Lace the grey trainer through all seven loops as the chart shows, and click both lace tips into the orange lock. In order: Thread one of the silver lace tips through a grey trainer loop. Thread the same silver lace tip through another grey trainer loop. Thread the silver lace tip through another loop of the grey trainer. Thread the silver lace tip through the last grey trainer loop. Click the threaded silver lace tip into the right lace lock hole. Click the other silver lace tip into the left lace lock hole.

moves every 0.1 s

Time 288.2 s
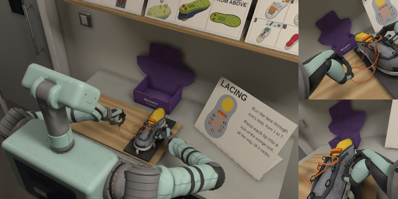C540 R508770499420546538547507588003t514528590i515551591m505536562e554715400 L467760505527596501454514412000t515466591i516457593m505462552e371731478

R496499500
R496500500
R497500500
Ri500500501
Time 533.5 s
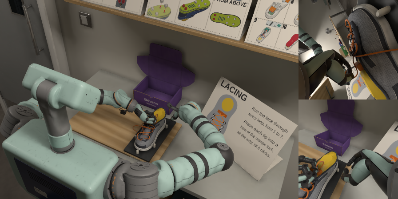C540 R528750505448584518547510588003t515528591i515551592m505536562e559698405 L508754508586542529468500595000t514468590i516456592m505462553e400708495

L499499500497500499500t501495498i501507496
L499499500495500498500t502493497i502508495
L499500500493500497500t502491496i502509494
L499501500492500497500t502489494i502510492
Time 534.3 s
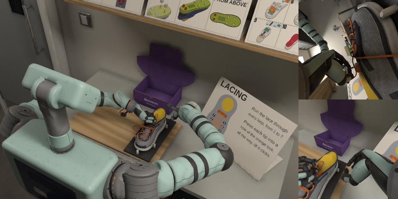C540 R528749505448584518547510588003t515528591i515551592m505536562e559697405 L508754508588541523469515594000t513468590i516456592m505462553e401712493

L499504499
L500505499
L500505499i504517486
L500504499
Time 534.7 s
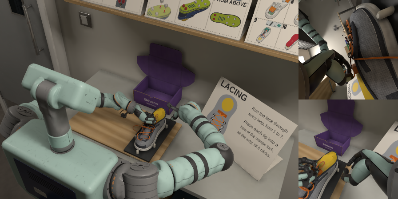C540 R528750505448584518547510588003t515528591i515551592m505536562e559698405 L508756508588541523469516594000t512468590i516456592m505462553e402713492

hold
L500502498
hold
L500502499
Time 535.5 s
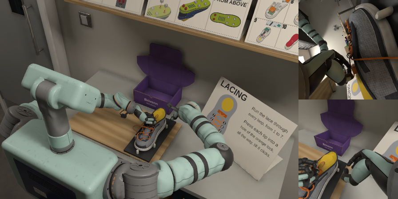C540 R528749505448584518547510588003t515528591i515551592m505536562e559698405 L508756508588541523469516594000t512468590i516456592m505462553e402713492

L499500499
L499499498
L499498498
hold
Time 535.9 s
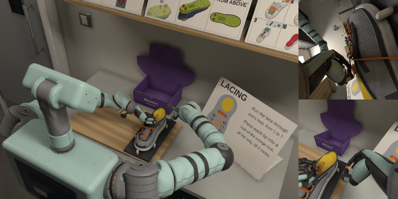C540 R528750505448584518547510588003t515528591i515551592m505536562e559698405 L508756508588541523468516594000t513468590i516456592m505462553e402713492

hold
hold
hold
Lt506483490
hold
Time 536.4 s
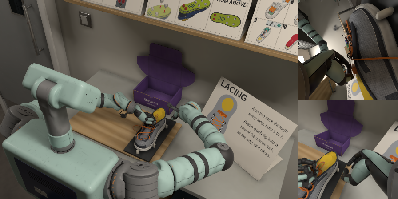C540 R528749505448584518547510588003t515528591i515551592m505536562e559697405 L508756508588541523468516594000t513468590i516456592m505462553e401713492

hold
Lt503491496i502509494
Lt500499500i500501500
Lt500501500i500499500
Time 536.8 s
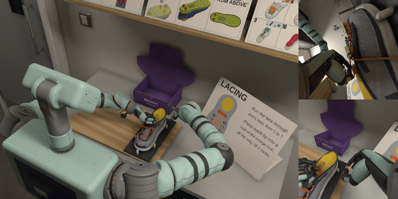C540 R528749505448584518547510588003t515528591i515551592m505536562e559697405 L508756508588541523469516594000t512468591i516456592m505462553e401713492

Lt500502500i500498500
Lt500503500i500497500
Lt500503500i500496500
Lt501503500i500494500m500501503
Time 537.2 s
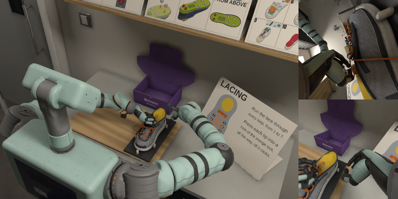C540 R528750505448583518547510588003t515528591i515551592m505536562e559697405 L508756508588541523468516594001t512471591i516453592m505462553e401713492

Lt501501500i499495500m500501506
Lt501500500m500501506
Lt501500500i499499499m500500505
L498498499t501500500m500500504
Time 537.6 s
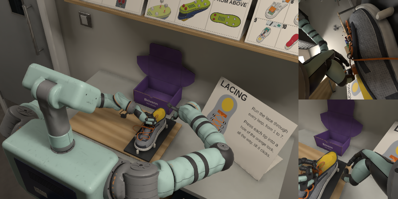C540 R528749505448584518547510588003t515528591i515551592m505536562e559697405 L508756508588541523468516594003t514472591i515448592m505464559e401713492

L496498498m500500502
L493498498m500500502
L490497497
L489495496
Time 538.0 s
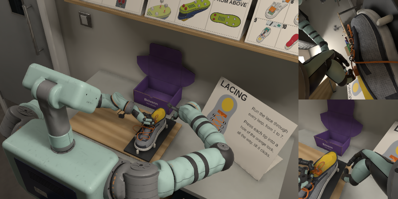C540 R528750505448583518547510588003t515528591i515551592m505536562e559697405 L506756507588541523468516594003t514472591i515448591m505464562e398713493

L489492497
L490491497
L492491497
L494493497
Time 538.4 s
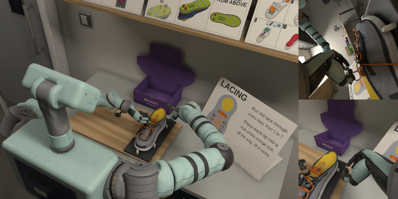C540 R528749505448584518547510588003t515528591i515551592m505536562e559697405 L501752506588541523468516593003t514472591i515448591m505464562e393711494

L497496498
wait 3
L499498499
hold
hold
L496498500495494501500
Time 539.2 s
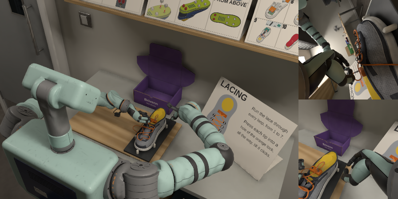C540 R528749505448584518547510588003t515528591i515551592m505536562e559697405 L501752506588541523468516594003t514472591i515448591m505464562e392711494

L493497502488488502500
L491497503484485503500
L489497503482483503500
L488496503481481503500
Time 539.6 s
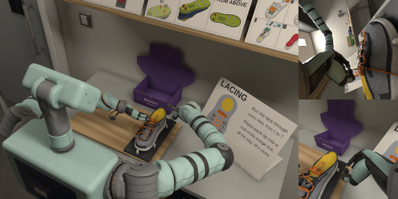C540 R528749505448583518547510588003t515528591i515551592m505536562e559697405 L497752508580551531448534578003t514472591i515448591m505464562e385712494

L488496504479479503500
L488496504477478504500
L488497504477477504500
L487499505477477504500
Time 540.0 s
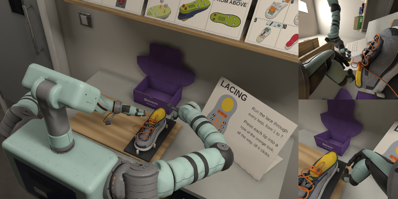C540 R528749505448584518547510588003t515528591i515551592m505536562e559697405 L491751510565567536425551541003t514472591i515448591m505464562e377711493

L487500506477477504500
L488501506478478504500
L488503505478478504500
L488507505478478504500
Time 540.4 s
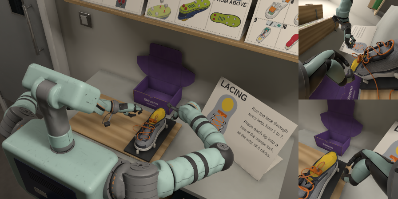C540 R528749505448584518547510588003t515528591i515551592m505536562e559698405 L485753513549582528415553494003t514472591i515448591m505464562e373711492

L488512506477477504500
L488518507476476504500e503508497
L487523507475475505500
L487525507475475505500
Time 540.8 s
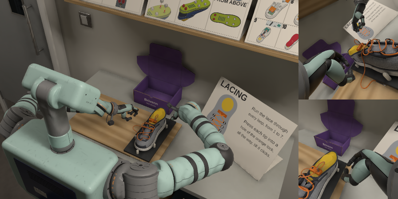C540 R528749505448584518547510588003t515528591i515551592m505536562e559698405 L480760515538592513422539452003t514472591i515448591m505464562e374714490

L487526506476476505500
L488524505478478504500
L490521505482481504500
L492516504487487503500
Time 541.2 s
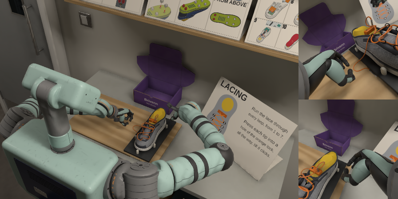C540 R528750505448584518547510588003t515528591i515551592m505536562e559698405 L474772517531595491444511418003t514472591i515448591m505464562e376719488

L495509502492492502500
L497503500496496501500
L499500499
hold
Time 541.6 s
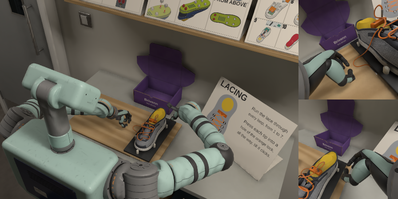C540 R528750505448584518547510588003t515528591i515551592m505536562e559697405 L473776518530594484453500412003t514472591i515448591m505464562e377719488

hold
L500498499
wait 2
L505501498501504500500
L510505497501508501500
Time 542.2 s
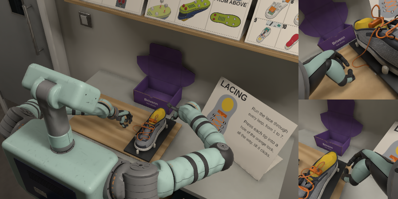C540 R528749505448584518547510588003t515528591i515551592m505536562e559698405 L474777518529594483449500414003t514472591i515448591m505464562e378719488

L513507497501511502500
L515507497501512502500
L514508497501510501500e518495505
L510508497501507500500e514497503
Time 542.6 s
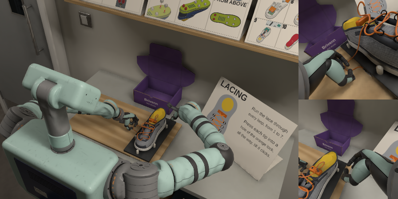C540 R528750505448584518547510588003t515528591i515551592m505536562e559698405 L480781517524595480437500422003t514472591i515448591m505464562e385718491

R499498499 L505507497
L501506498500501500500
L499506499
L499504499
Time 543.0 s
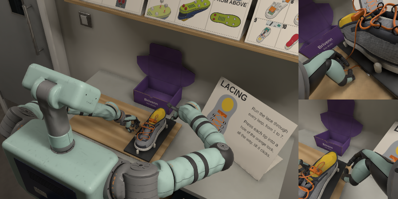C540 R528749505448584518547510588003t515528591i515551592m505536562e559698405 L481785516524595480435500424003t514472591i515448591m505464562e388719490

hold
hold
Lt500498500i500502500
Lt500496500i500505500
hold
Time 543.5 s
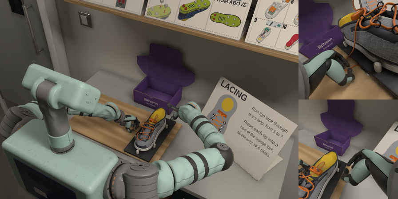C540 R528749505448584518547510588003t515528591i515551592m505536562e559698405 L481785516524595480435500424000t515470590i515451592m505464562e388719490

Li501505500
Lt500497500i501505500
hold
Lt500497501i500504500
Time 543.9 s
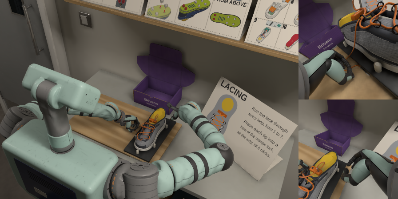C540 R528749505448584518547510588003t515528591i515551592m505536562e559698405 L481785516524595480435500424000t515467590i516456592m505464562e388719490

Lt500497501i500502500
Lt500496501i501505499
Lt500496500i501505498
Lt500498500i500503499
Lt501494496i501507495m500500499
Lt501489492i502512491m500500497
Lt503484489i504515487
Lt502484490i503515488m500500497
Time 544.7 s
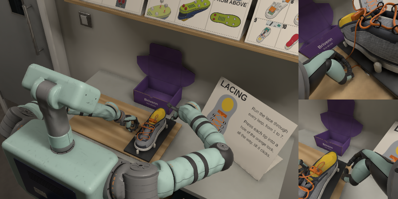C540 R528749505448584518547510588003t515528591i515551592m505536562e558698405 L481785516524595480435500424000t515466591i516457592m505464560e388719490

Lm500500497
hold
Lm500500497
hold
L499500499m500500497
L496498500
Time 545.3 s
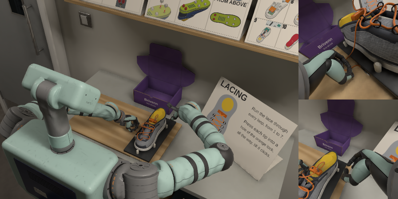C540 R528749505448584518547510588003t515528591i515551592m505536562e559698405 L481785516524595480435500424000t515466590i516457592m505463555e388719490

L493495500500499500500m500499498
L489494500500497500500
L485496500500494500500t501489493i502511492m500499499
L483498500500490500500t501493496i501508495m500499499
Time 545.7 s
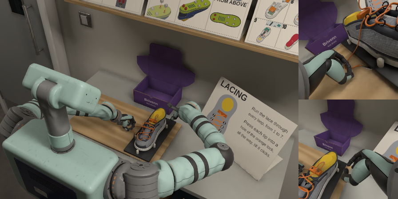C540 R528749505448584518547510588003t515528591i515551592m505536562e559698405 L476784517525595481440500420000t515466591i516457592m505462553e383719490

L482499501500486500500
L483499500500485500500
L484500500500485500500t501491495i501509494
L487500501500488500500t500492495i500508494
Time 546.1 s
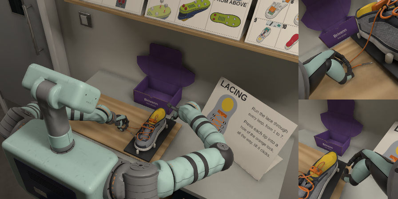C540 R528749505448584518547510588003t515528591i515551592m505536562e559698405 L468784518529595487459500409000t515466591i516457592m505462552e376724485

L492499500501492500500t501491495i501509494
L496499499501496500500t501492495i501508494
Lt501493496i501508495
Lt500496497i500504496m500501502
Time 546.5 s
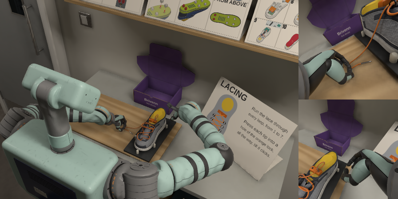C540 R528749505448584518547510588003t515528591i515551592m505536562e559698405 L467784518529595489464500407000t515466591i516457592m505462552e375726484

Lt500501499i499497498m500501505
Lt500505499i499493499m500502507
Lt500506500i499493500m500501507
hold
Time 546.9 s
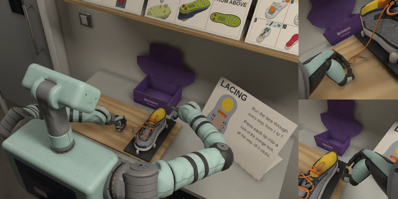C540 R528749505448584518547510588003t515528591i515551592m505536562e559698405 L467784518529595489464500407001t515471590i515450591m505464560e375726484

hold
Lm500500502
L500497499
L500492499
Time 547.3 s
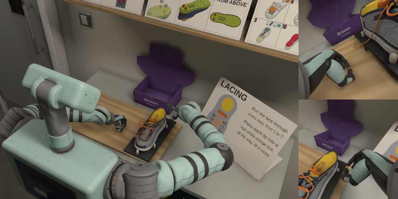C540 R528749505448584518547510588003t515528591i515551592m505536562e559698405 L467784518529595489464500407003t514472590i515449592m505464562e375725484

L499486499
L499486499500503499500
L500489499499507498500
L500491498499508498500
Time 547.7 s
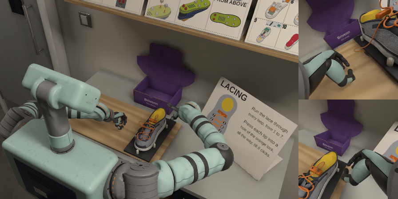C540 R528749505448584518547510588003t515528591i515551592m505536562e559698405 L467779518530595487459501409003t514472590i515449592m505464563e373722485

L500493499499507498500
L500496499499504499500
hold
hold
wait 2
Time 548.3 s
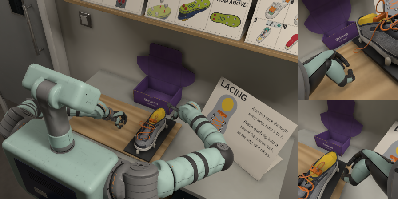C540 R528749505448584518547510588003t515528591i515551592m505536562e559698405 L467778518530594484454500411003t514472590i515449592m505464563e372720487

L508500503500505500500
L518502506501510501500
L524502509501514501500
L528502510501516501500
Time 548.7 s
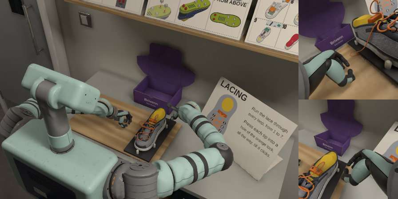C540 R528749505448584518547510588003t515528591i515551592m505536562e559698405 L472779519528594482444500417003t514472590i515449592m505464563e380717490

L529502511501515501500
L527502511501514501500
L522502509502511501500
L516504505502508500500
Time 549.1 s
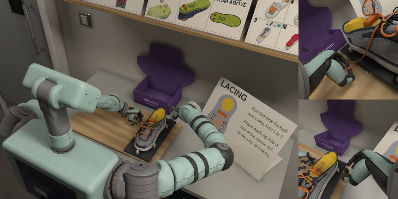C540 R528750505448584518547510588003t515528591i515551592m505536562e559698405 L485781525522595477427500431003t514472590i515449592m505464563e395713493

L508506502
L502507500500501500500e511502497
L499506499
L498504499
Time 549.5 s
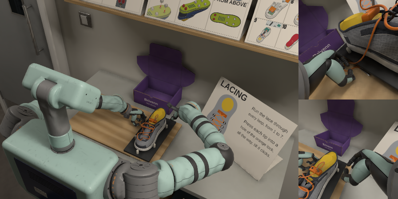C540 R528749505448584518547510588003t515528591i515551592m505536562e559697405 L488784526520595476424500435003t514472590i515449592m505464563e400714492

L498502498
L499500498
Lt500500501
hold
Lt500498501i500503500
Lt500496500i500505500
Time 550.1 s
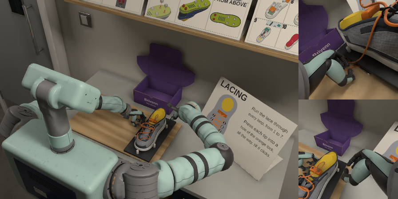C540 R528749505448584518547510588003t515528591i515551592m505536562e558697405 L488785526520595476424500435003t514472590i515449592m505464563e400715492

Li501505500
Lt500496500i501505500
Li501505500
Lt500497501
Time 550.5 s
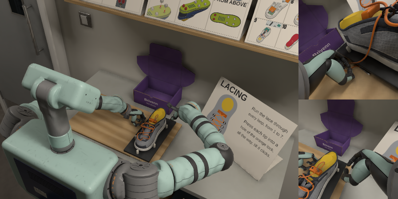C540 R528749505448584518547510588003t515528591i515551592m505536562e558697405 L488785526520595476424500435000t515469590i516455592m506464563e400715492

Lt500497500i501505499
Lt500497500
Lt499496500i500504498
Lt499500500i499501499
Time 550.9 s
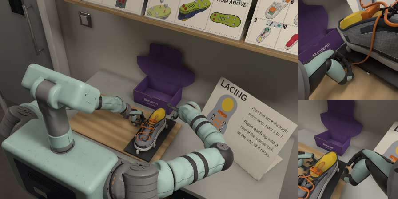C540 R528749505448584518547510588003t515528591i515551592m505536562e558697405 L488785526520595477424500435000t515467590i517457592m505464563e400715492

Lt500494496i501507495m500500498
Lt502488493i503512491m500500497
Lt503484490i504516488
L498498499t502484490m500500497
L496496499m500500497
